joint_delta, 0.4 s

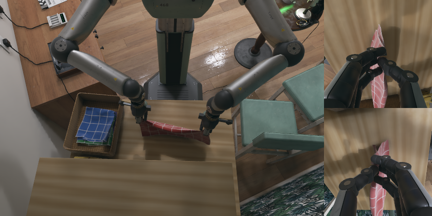R joints 76 38 -99 105 -73 -21 -17, 491 -174 938, 11 -2 -99, -98 14 -11, 0, tips 0 -8 145, 23 -4 144, 0 8 148, -23 -4 144. L joints 77 32 -97 92 -72 -16 -47, 550 149 948, 12 -3 -99, 96 -26 12, 0, tips 0 10 145, 23 5 144, 0 -6 148, -23 4 144. Torso joints 882. Base. Camera 871 -33 2008, -38 -3 -93, -2 100 -3

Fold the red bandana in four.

R563522438561516488593501t500511495i500500500m500489496r500500500 L514472499460529505419500t500490496i500499499m500511495r500500499 T499 B500500500
